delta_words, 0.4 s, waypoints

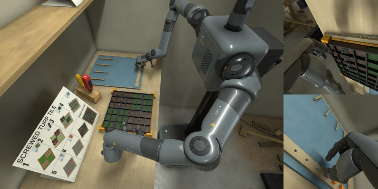R -17 802 974, -9 94 32, -98 -14 15, 7, tips 16 30 124, 25 63 124, 6 44 75, -13 41 66. L -56 729 364, -2 24 97, -77 -63 14, 94, tips 17 8 123, 29 -101 125, 6 -103 125, -13 -40 67. Base. Camera 1726, 0 77 63, 100 0 0

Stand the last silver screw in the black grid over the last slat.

R left 1 down 30 tipaway 0 close 1t500500500i500500500m500500499r500500500 L near 1 open 1t500500500i500500500m500500500r500500500 B500500500
